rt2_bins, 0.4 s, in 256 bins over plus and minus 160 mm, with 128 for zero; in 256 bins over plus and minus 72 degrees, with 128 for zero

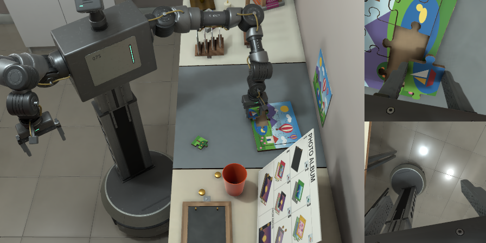R 414 -366 1418, 0 0 -100, 0 -100 0, 110. L 375 529 948, 0 -1 -100, -33 -94 1, 55. Base. Camera 1416 -296 2557, -57 25 -78, 49 87 -8

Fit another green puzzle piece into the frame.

0 128 128 128 128 128 128 0 157 139 121 128 128 121 142 128 128 128
